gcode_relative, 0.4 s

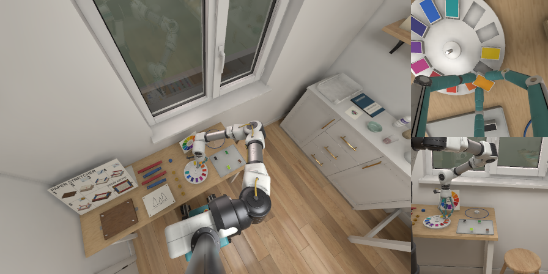R 424 -116 797, -1 -1 -100, 81 -59 0, 18, tips 0 -13 198, 15 8 198, -15 8 198. Base. Camera 38 -28 1996, 44 -15 -89, -33 -94 0

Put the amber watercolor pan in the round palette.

G91 G1 X1.5 Y4.2 Z-3.3 A0.2 B-0.4 C-1.3 S3.7
M100 (index) -0.9 0.7 -0.7
